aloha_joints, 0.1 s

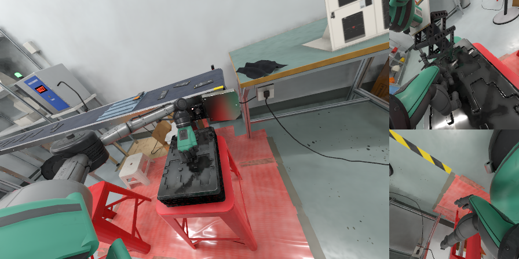R joints -23 16 -10 97 -25 19 -153, 316 -164 329, 92 38 10, 5 14 -99, 96, tips 15 -12 123, 21 106 124, 4 106 125, -13 107 122, -28 104 102. L joints 105 76 -87 88 111 -103 -131, 474 421 579, 0 5 -100, 81 59 3, 9, tips 18 -30 106, 18 -64 107, 6 -45 63, -10 -43 56, -22 -42 51. Torso joints 6. Base. Head 42 16. Camera 296 62 997, 47 64 -60, 58 -74 -34
[1.839, 1.328, -1.522, 1.534, 1.944, -1.802, -2.281, 0.10, 0.018, -0.030, 0.106, 0.018, -0.064, 0.107, 0.006, -0.045, 0.063, -0.010, -0.043, 0.056, -0.022, -0.042, 0.051, -0.408, 0.275, -0.171, 1.690, -0.432, 0.332, -2.662, 1.00, 0.015, -0.012, 0.123, 0.021, 0.106, 0.124, 0.004, 0.106, 0.125, -0.013, 0.107, 0.122, -0.028, 0.104, 0.102, 0.006, 0.000, 0.000, 0.000, 0.734, 0.281]

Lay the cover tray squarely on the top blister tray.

[1.840, 1.329, -1.519, 1.536, 1.945, -1.807, -2.279, 0.11, 0.018, -0.029, 0.106, 0.018, -0.066, 0.107, 0.007, -0.045, 0.063, -0.010, -0.043, 0.055, -0.021, -0.042, 0.051, -0.409, 0.275, -0.171, 1.691, -0.432, 0.332, -2.662, 1.00, 0.015, -0.012, 0.123, 0.021, 0.106, 0.124, 0.004, 0.106, 0.125, -0.013, 0.107, 0.122, -0.028, 0.104, 0.102, 0.006, 0.000, 0.000, 0.000, 0.732, 0.281]
